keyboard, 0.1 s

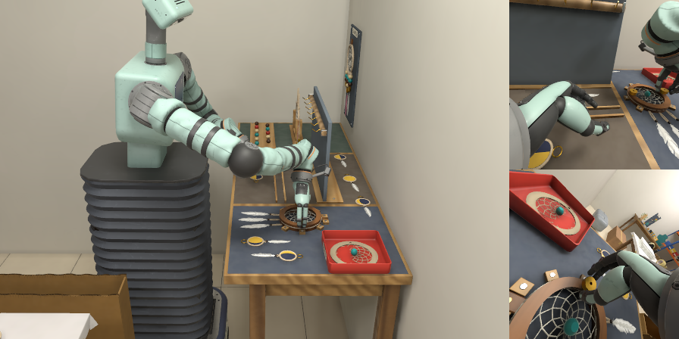R 146 762 1265, 0 100 0, -18 0 -98, 30, tips 12 18 105, 20 60 106, 6 60 105. L 29 719 1524, 18 67 -72, -97 0 -24, 20, tips 13 -17 105, 13 -62 105, 5 -36 62. Base. Camera 798, 0 42 91, 100 0 0

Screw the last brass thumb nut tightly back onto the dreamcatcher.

R> x12
